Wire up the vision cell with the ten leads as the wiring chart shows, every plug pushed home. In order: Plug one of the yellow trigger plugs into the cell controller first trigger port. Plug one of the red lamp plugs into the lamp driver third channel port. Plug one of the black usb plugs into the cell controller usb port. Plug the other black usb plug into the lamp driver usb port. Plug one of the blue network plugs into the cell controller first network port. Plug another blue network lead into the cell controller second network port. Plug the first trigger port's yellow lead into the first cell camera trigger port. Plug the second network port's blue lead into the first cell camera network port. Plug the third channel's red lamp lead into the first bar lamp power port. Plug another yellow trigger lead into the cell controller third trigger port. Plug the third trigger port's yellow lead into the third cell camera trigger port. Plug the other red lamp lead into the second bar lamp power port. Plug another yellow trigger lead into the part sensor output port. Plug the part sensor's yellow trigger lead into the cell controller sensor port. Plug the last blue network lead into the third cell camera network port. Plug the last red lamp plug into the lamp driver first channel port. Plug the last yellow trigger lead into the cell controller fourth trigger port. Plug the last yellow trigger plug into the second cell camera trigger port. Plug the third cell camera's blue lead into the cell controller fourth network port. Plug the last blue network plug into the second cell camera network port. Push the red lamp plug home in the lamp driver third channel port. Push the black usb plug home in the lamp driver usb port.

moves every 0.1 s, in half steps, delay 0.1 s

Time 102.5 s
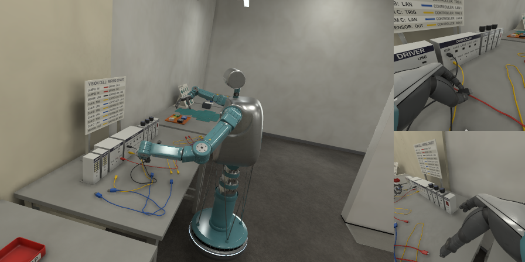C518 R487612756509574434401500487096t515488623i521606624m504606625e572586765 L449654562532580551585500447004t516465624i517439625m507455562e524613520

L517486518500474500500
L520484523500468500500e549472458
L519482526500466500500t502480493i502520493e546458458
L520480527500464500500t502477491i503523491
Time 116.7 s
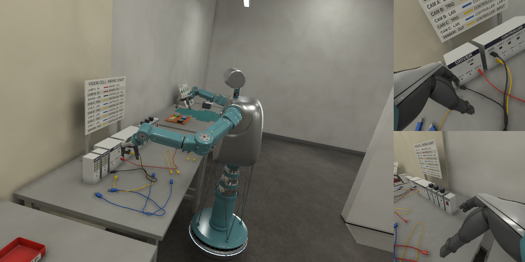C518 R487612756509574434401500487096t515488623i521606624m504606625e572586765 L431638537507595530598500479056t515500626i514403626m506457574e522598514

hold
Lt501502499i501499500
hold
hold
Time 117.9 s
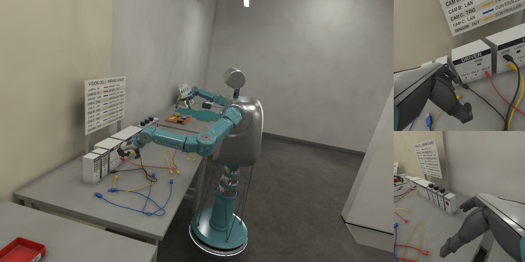C518 R487612756509574434401500487096t515488623i521606624m504606625e572586765 L429640537499593536600500502038t516490617i516418615m506457574e525598512

L494514502508464502500t501489497i501509499
L494514502508464502500t500495499i500505500
L492514503507464503500i501504500
L493516504508464504500i500502500e503506501
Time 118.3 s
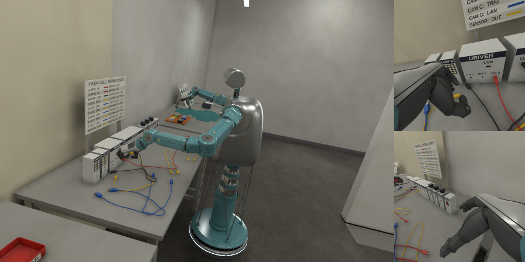C518 R487612756509574434401500487096t515488623i521606624m504606625e572586765 L427644538487591540595500531018t517476607i517431608m506457574e528598511

L493516504508464504500t500499500e501508502
L493514504508464504500t501497500
L493516504508464504500t500499500i500501500
L493514504506464506500t500497499i501504498m500500498
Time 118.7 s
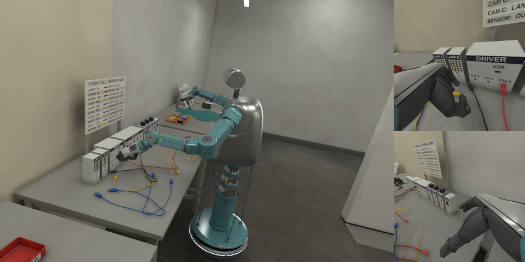C518 R487612756509574434401500487096t515488623i521606624m504606625e572586765 L425647539474588540584500555017t517476606i517433608m506457574e528601511

L493514504506464506500t499500500i500501500m501500500
L492516505506464506500t500497499i500503499m500500499
L492516505506464506500t500499501i499498501m500500501
L492516505504464507500
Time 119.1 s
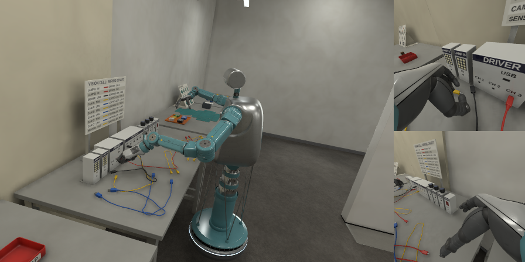C518 R487612756509574434401500487096t515488623i521606624m504606625e572586765 L423650539461585535567500575014t517474606i517435607m506457574e527607515

L494516506503464505500
L493514507503464508500i500499500
L492514505503464508500
L492516505503464508500
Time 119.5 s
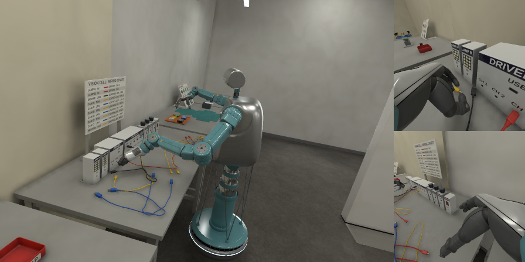C518 R487612756509574434401500487096t515488623i521606624m504606625e572586765 L421653540448582526545500590013t517473607i517433608m506457574e524615522

L493516507502464506500
L493516507502464506500e475522545
L491516508501464509500
L491514508501464509500
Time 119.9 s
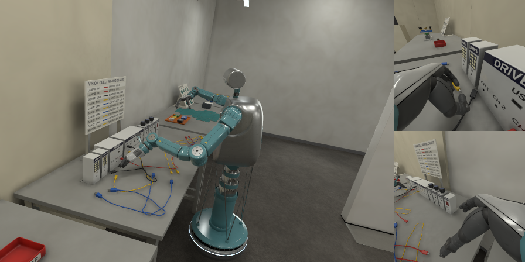C518 R487612756509574434401500487096t515488623i521606624m504606625e572586765 L419656541439579512519500598014t517473607i517433608m506457574e520621531

L494514509500470507500
L494510506499476506500
L497508502499482503500
L497504502499486503500
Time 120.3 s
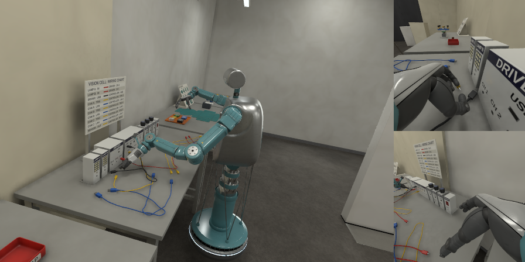C518 R487612756509574434401500487096t515488623i521606624m504606625e572586765 L417659542434575498497500600014t517473607i517433608m506457574e515625541

hold
hold
L500500500
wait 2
L490504499500498500500t500499499i500501500
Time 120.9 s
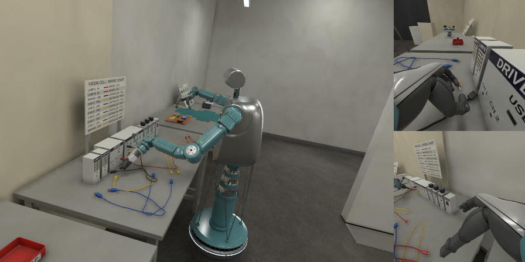C518 R487612756509574434401500487096t515488623i521606624m504606625e572586765 L417660542433574494491500600014t517473607i517433608m506457574e514625544

L477508498
L468510499500496500500
L466514499500496500500
L470524498500496500500
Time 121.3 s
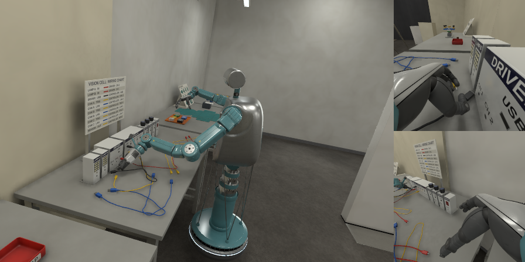C518 R487612756509574434401500487096t515488623i521606624m504606625e572586765 L412661542433574493489500599013t517472606i517434608m506457574e510624547

L476530497500496500500
L487532499
L494528499
L497520499
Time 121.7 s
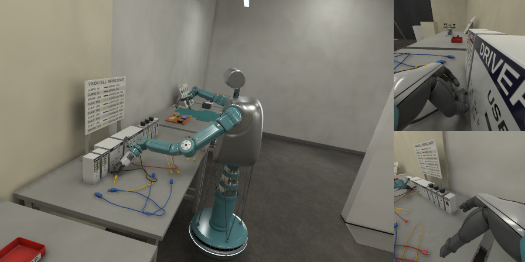C518 R487612756509574434401500487096t515488623i521606624m504606625e572586765 L407667541434574491486500599012t517472606i517434608m506457574e506623554

L497514499
hold
hold
hold
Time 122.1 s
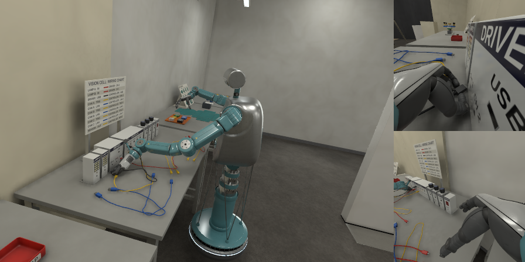C518 R487612756509574434401500487096t515488623i521606624m504606625e572586765 L407670541434574491486500599012t517472606i517434608m506457574e505623556

Lt501496500i501505500
hold
Li501505500
L500502500t500499500i500501500
Lt500495498i501507497m500500499
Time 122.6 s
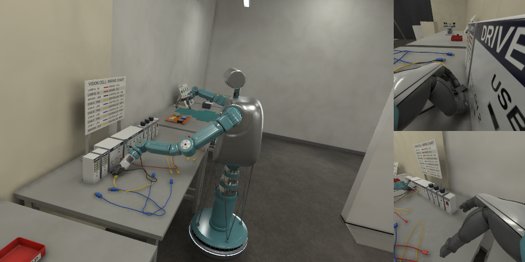C518 R487612756509574434401500487096t515488623i521606624m504606625e572586765 L407670541434574491486500599008t518470606i518437608m506457574e505623556

Lt501489494i502513492m500500497
Lt502483491i504518489
Lm500500497
Lt502483491i504519489m500500497
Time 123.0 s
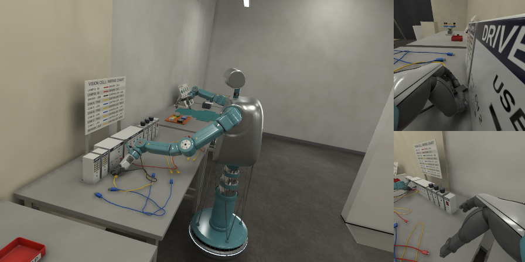C518 R487612755509574434401500487096t515488623i521606624m504606625e572586765 L407670541434574491486500599006t518468605i518438608m506457571e505623556

Lt502483491m500500497
L501500504m500500497
L504496507m500500497
L508488509
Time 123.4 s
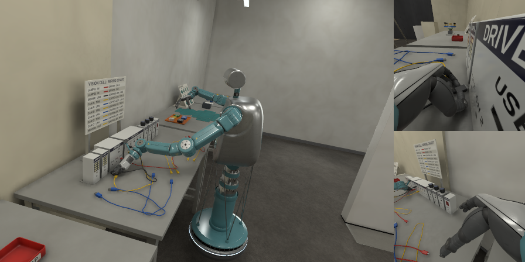C518 R487612755509574434401500487096t515488623i521606624m504606625e572586765 L407670540434574490486500599004t517466605i518438608m506457568e506623556

L511476510m500500497
L509464506
L506456501t502487493i503516490m500499498e502492477
L503456501t501491496i502512493m500499498
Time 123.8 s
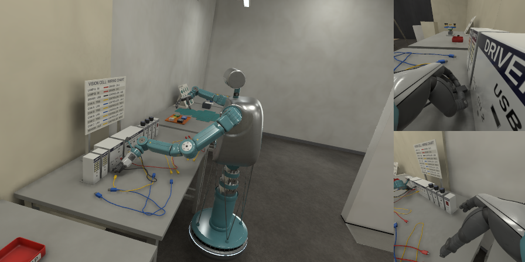C518 R487612756509574434401500487096t515488623i521606624m504606625e572586765 L409665542434574491486500599004t517466606i518439608m506457564e508624553

L502464499t501494497i501509495
L500478500m500499498
L500490500m500499499
hold
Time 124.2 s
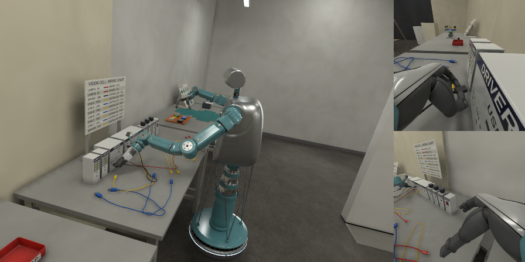C518 R487612756509574434401500487096t515488623i521606624m504606625e572586765 L410658542434574491486500599005t518467606i518439608m506456562e508622550

hold
hold
L504486507498506501500
L512472514499512503500
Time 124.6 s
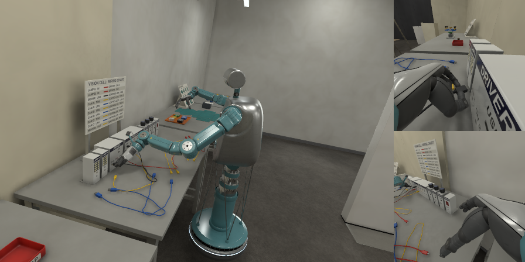C518 R487612756509574434401500487096t515488623i521606624m504606625e572586765 L410657542434574491487500599006t518467606i518439608m506455562e508622549

L517458518499516503500
L519448521498518504500
L525442527497522507500t501493497i502510494m500500501
L528444532497526507500t501491496i502512493e526492452
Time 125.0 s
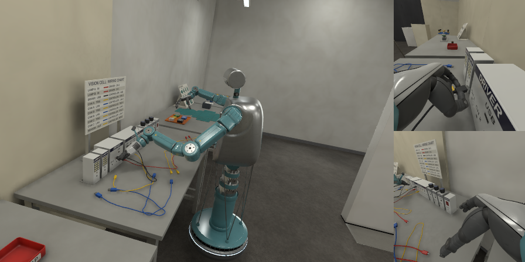C518 R487612756509574434401500487096t515488623i521606624m504606625e572586765 L413647546431572499499501600006t518467606i518439608m506455562e511623543

L528460535499530506500t501489495i503514492
L524482537500530507500t501487494i503515491
L515506541500528507500t502485492i504517489
L504522538499524506500t502486493i502516490
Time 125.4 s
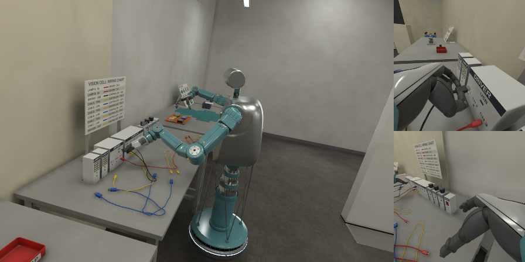C518 R487612756509574434401500487096t515488623i521606624m504606625e572586765 L419641555428568513520503598005t517467606i520440608m506455563e517622534

L490532528501520504500t502490495i501512492m500500499
L480534518502514503500t501494498i501509495
L479526509501506502500t501494497
L484516505
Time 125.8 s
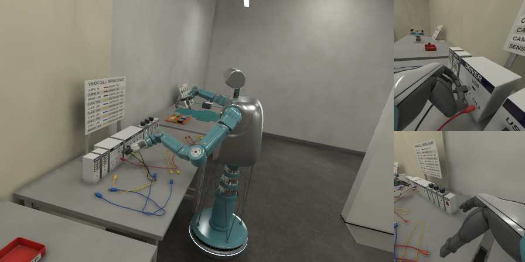C518 R487612756509574434401500487096t515488623i521606624m504606625e572586765 L416647560429566522532503595005t518467606i519440608m506455562e520624534

hold
L498502501m500500501
hold
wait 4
L497500499498500497500
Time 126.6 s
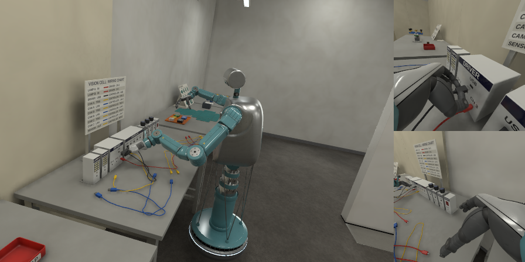C518 R487612756509574434401500487096t515488623i521606624m504606625e572586765 L415648561428566522532503595006t518467606i518439608m506455563e519625536

L493500500497500495500
L493500500
L494500502
L494498502
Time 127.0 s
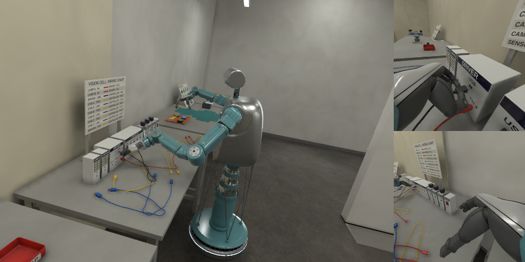C518 R487612756509574434401500487096t515488623i521606624m504606625e572586765 L414648561430568521532504595006t518467606i518439608m506455563e518624537

L492498503
L494500502
L494500502
Lt500493497i502510494
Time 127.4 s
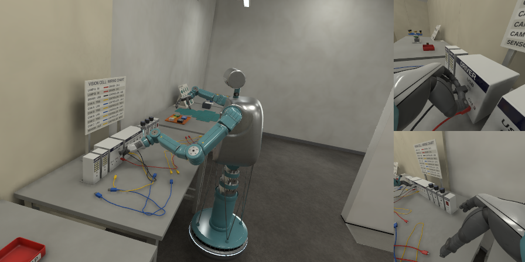C518 R487612756509574434401500487096t515488623i521606624m504606625e572586765 L413648561430568521532504595006t518467606i518439608m506455563e517624538

Lt501491496i503512493
Lt501489495i503513492
Lt501487493i503515490
Lt502485492i502517489
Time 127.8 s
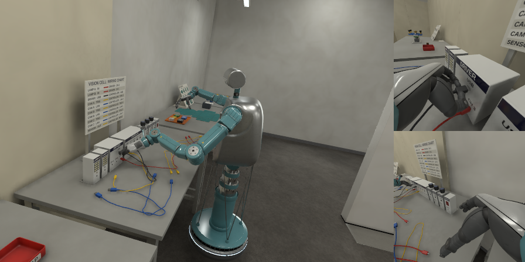C518 R487612755509574434401500487096t515488623i521606624m504606625e572586765 L412648561430568521532504595005t518467606i520440608m506455563e517624538

Lt502483491i502518487
L495500503
L492500505
L488500508
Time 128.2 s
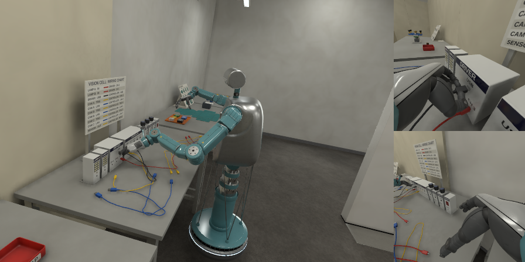C518 R487612756509574434401500487096t515488623i521606624m504606625e572586765 L412648561430568521532504595005t517467606i519439608m506455563e516624538

L486500512
L484500513
L483498511
L483498511
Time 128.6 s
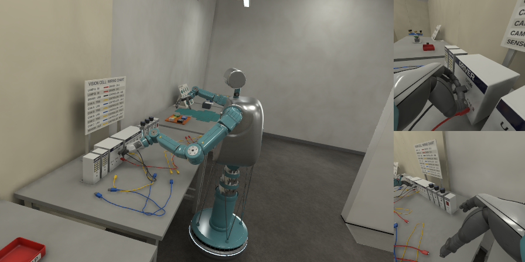C518 R488611755509574434401500487096t515488623i521606624m504606625e572586765 L411649561430568520531504595005t517467606i519439608m506455563e516624539

hold
hold
hold
L496500505e497494495
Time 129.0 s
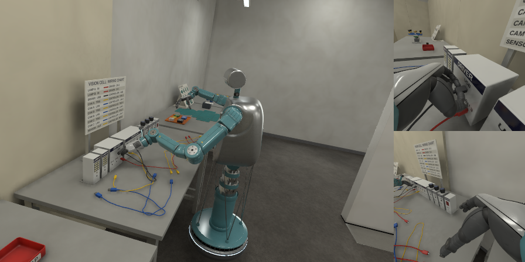C518 R488611755509574434401500487096t515488623i521606624m504606625e572586765 L410649561430568520531504595005t517467606i519439607m506455563e515624540

L502500499t503487494i502514492
L502500499t501495498i501505498
Lt500501500i500499500
hold
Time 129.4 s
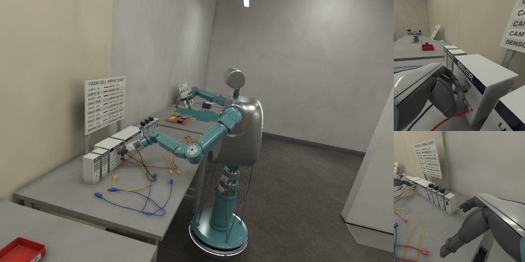C518 R487612756509574434401500487096t515488623i521606624m504606625e572586765 L411648561430568521532504595006t517467606i519439608m506455563e515623539

Lt499503500i499498500
Lt499503500i499498500
Lt499505501i499496499
Lt500503500i500496500m500501502
Li500497500m500501505
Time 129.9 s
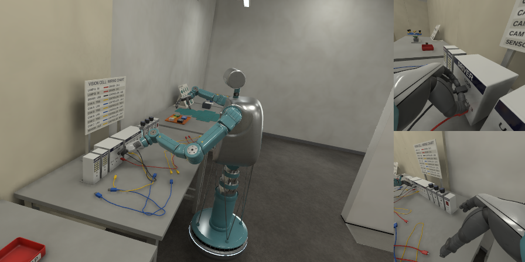C518 R487612756509574434401500487096t515488623i521606624m504606625e572586765 L411649561430568521532504595011t516471606i518436608m506455563e515623539

Lm500500506
L503498501t501500500i499500500m500500506
L506492498i499500500m500500506
L512484497m500501505
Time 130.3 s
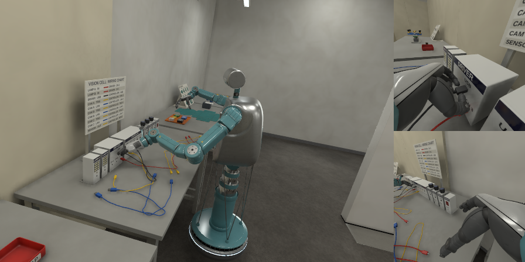C518 R487612756509574434401500487096t515488623i521606624m504606625e572586765 L411648561430568521532504595014t517473606i518433608m506456568e515623538

L521472496
L531462492
L541456490m500500501
L547456488
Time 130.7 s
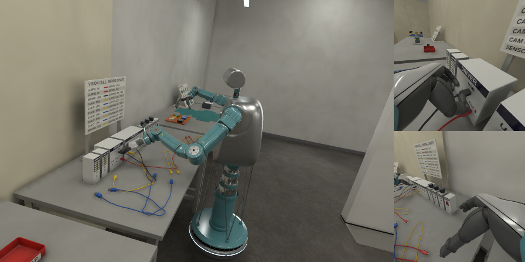C518 R487612756509574434401500487096t515488623i521606624m504606625e572586765 L414644561430568521532504595013t517473606i517433608m506457573e517622535

L544464490
L536478493e516486473
L521490496
L506496498
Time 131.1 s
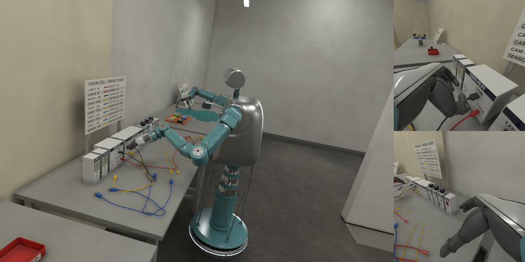C518 R487612756509574434401500487096t515488623i521606624m504606625e572586765 L424635558430568521532504595013t517473606i517433608m506457574e522620528

hold
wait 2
Lt500501501i500499502
Lt500507509i498491511
Lt500520517i497477517
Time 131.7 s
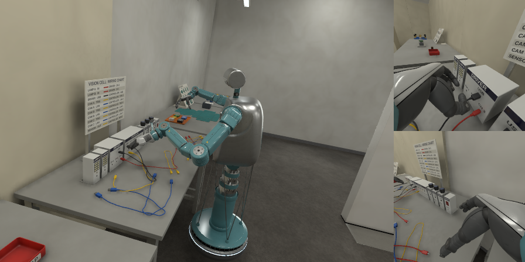C518 R487612756509574434401500487096t515488623i521606624m504606625e572586765 L425635558430568521532504595013t517473606i517433608m506457574e522619527

Lt500530517i498469514
Lt500529510i500474506
Lt499522501
Lt498511498i501493498
